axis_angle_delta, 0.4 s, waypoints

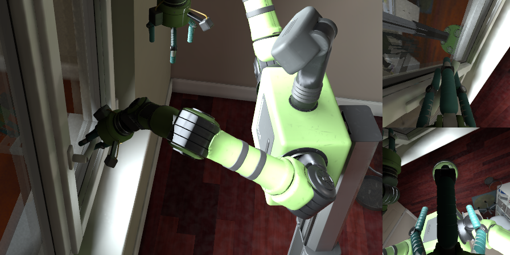R 343 -220 1411, 1 0 -100, 0 -100 0, 102. L 564 -103 1188, 64 -28 -72, -71 -56 -42, 28. Camera 438 1005 2342, -9 -70 -70, -100 8 6

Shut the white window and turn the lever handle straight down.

right position: 0.0 -0.1 -0.1; rotation: -0.29 -0.95 -0.10 0.1
left position: 1.3 2.4 -3.9; rotation: 0.99 -0.12 0.00 23.0; gripper: 0.0
